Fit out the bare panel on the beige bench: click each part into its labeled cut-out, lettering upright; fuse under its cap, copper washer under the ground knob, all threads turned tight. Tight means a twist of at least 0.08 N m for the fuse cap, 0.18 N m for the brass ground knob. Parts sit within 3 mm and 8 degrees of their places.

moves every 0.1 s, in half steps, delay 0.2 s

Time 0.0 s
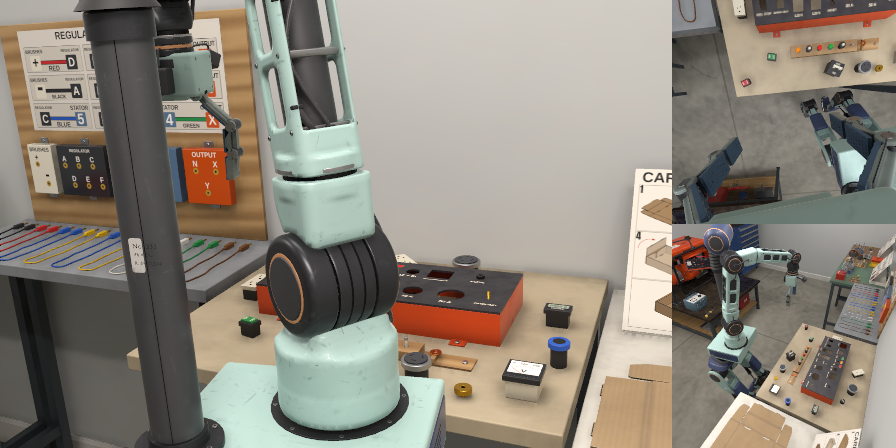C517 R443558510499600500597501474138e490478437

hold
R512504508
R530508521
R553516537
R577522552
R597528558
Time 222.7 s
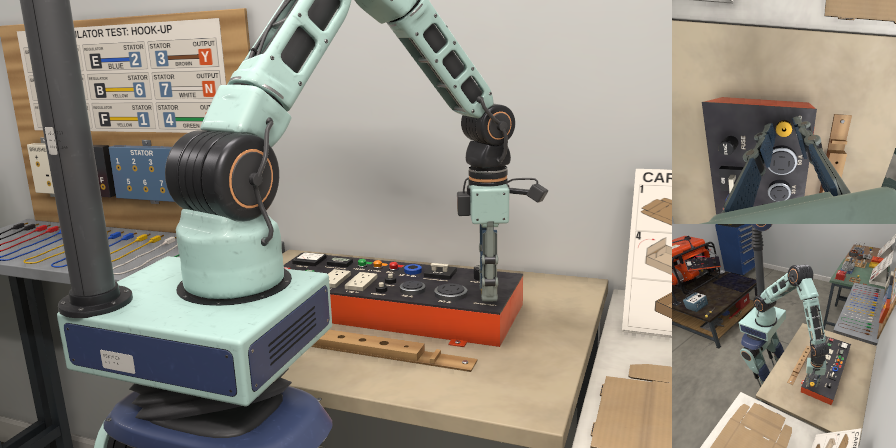C517 R560619543500600501489501401033e507485517

R500500500500388502500
R500500500500386502500
R500500500502388500500
R500500500502388500500
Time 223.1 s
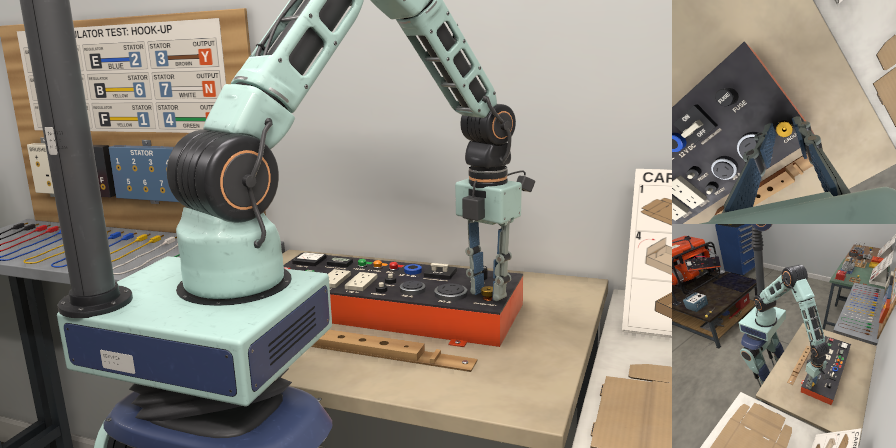C517 R560619543500600500576500435033e513484511

R500500498500386500500
R500502498500386500500
R500502500500386500500
R500500500500388500500
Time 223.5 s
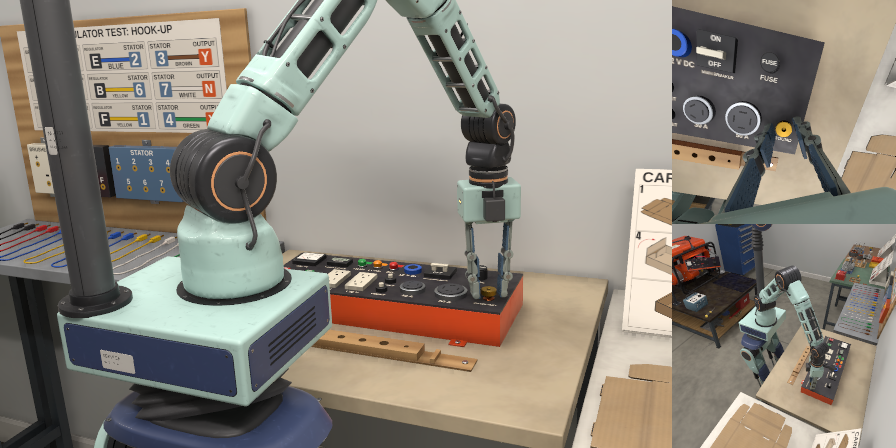C517 R560619543500600501599500515033e518483503

R500500500500386500500
R500500500500388500500
R500500500500390500500
R502500500500410500500
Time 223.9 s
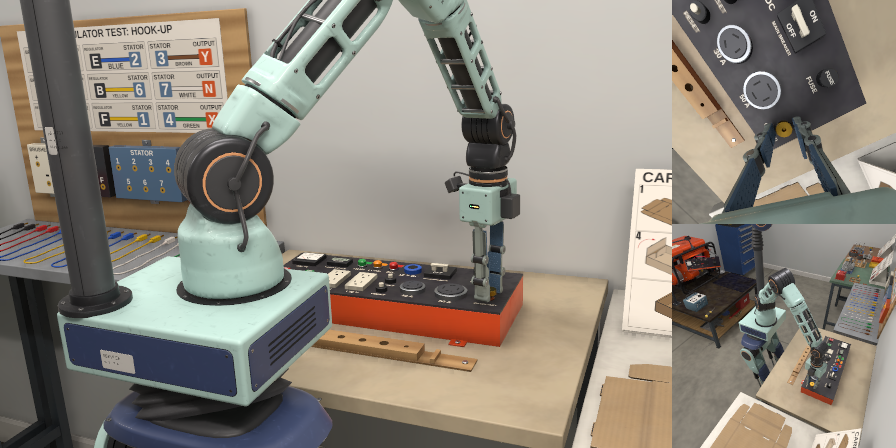C517 R560619543500600501554500584033e523485497

R500500500500440500484
R500500500500490500500
R500500500500538500500
R500500500500578500500
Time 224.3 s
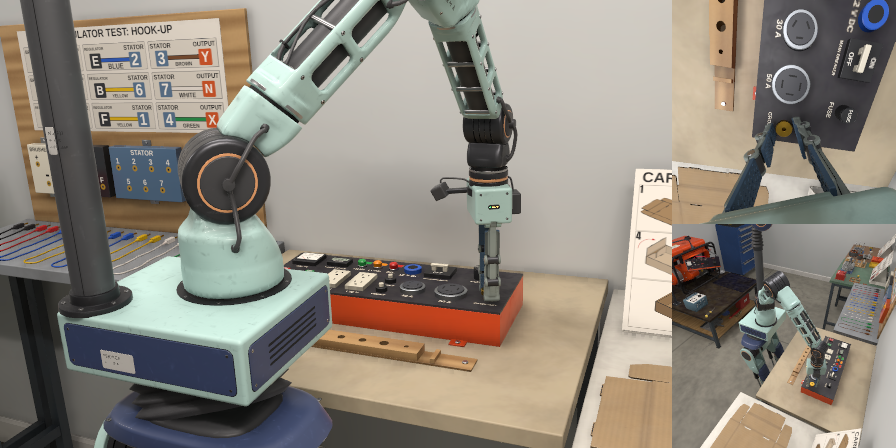C517 R560619543500600500501500600032e527487491

R500500500500604500500
R500500500500614500500
R500500500500614500490
R500500500500612500500
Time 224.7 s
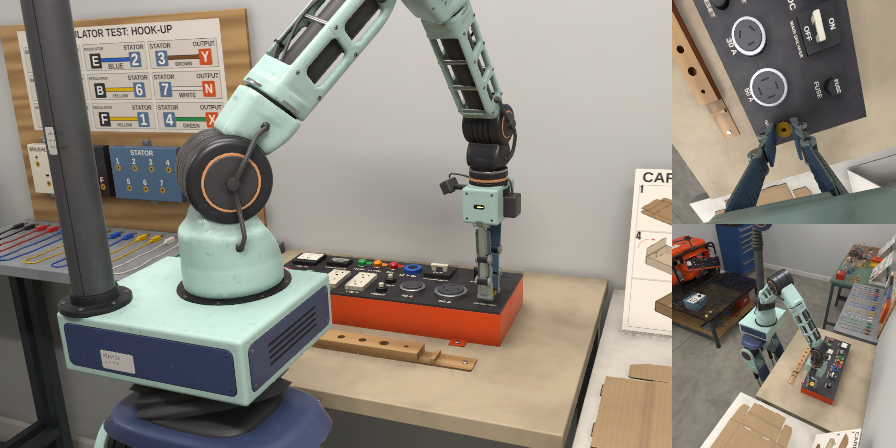C517 R560619543500600501558500581024e524485495

R500500500500614500500
R500500500500614500500
R500500500498614500500
R500500500498614500500
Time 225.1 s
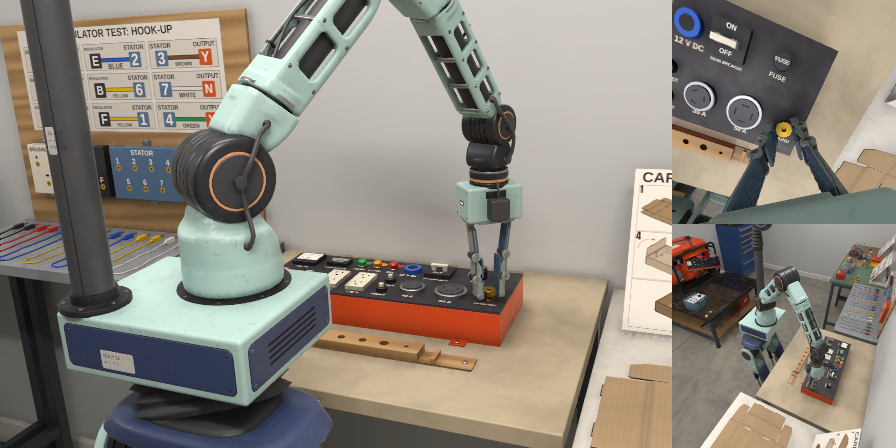C517 R560619543500600501600500510024e519484502

R500500500500614500500
R500500500500612500500
R500500500500612500500
R500498500500612500500
